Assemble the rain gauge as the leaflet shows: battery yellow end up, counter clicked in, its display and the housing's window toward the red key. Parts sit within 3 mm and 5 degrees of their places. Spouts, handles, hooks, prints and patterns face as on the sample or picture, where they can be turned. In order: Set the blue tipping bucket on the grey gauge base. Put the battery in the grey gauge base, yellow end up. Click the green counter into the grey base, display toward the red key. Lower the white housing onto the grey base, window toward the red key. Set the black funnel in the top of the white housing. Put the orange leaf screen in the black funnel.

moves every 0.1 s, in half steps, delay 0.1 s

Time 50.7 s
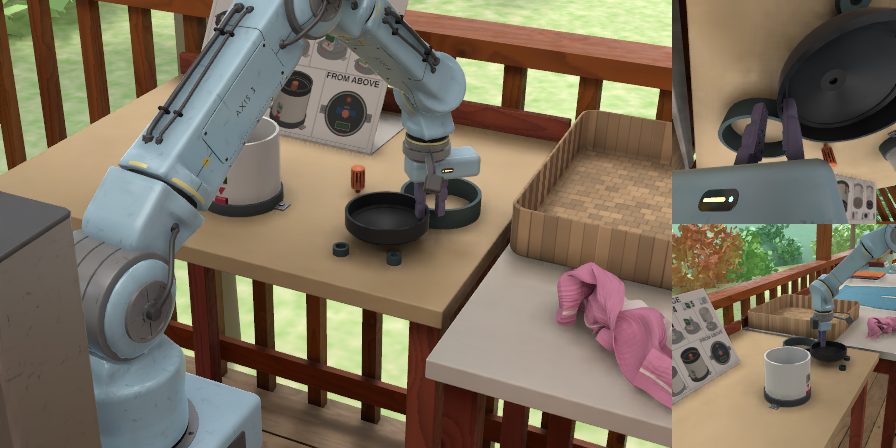C529 R531684602499600500403499475019e487586553

hold
hold
hold
hold
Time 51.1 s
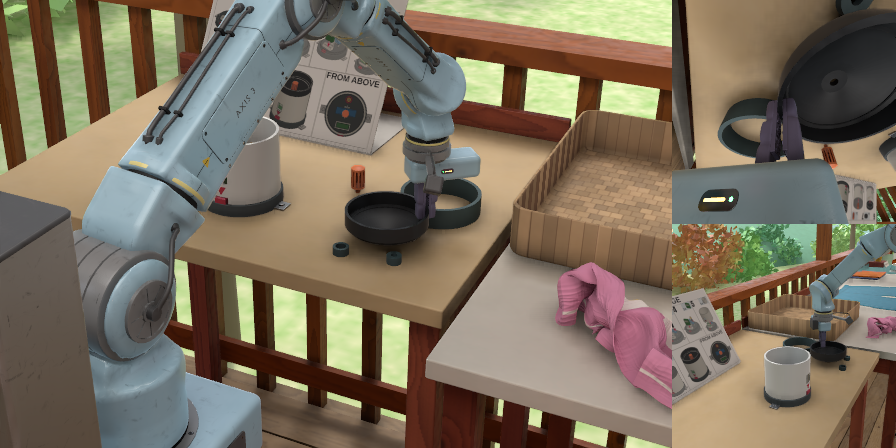C529 R531684602499600500403499475004e487586553

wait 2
R500484498
R498468500
R492452504500502500500
R482444510500504500500
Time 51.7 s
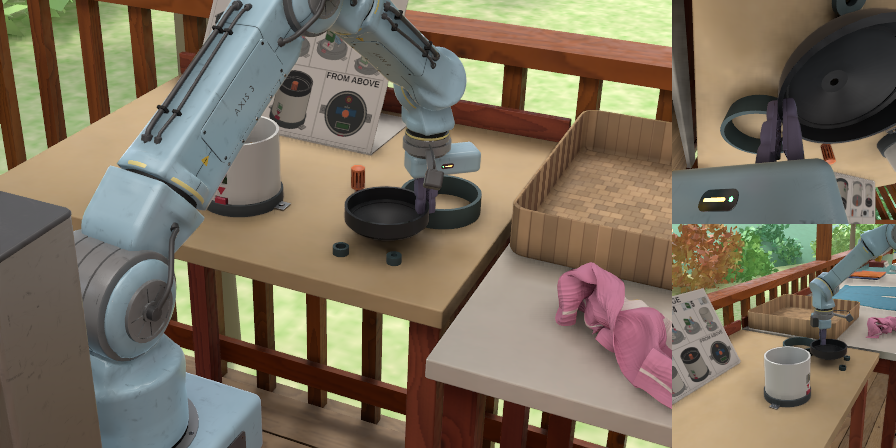C529 R531681602499600500403499476004e486584552

R466434520500506500500
R448430529500506500500
R433436539500506500500
R429440541500506500500
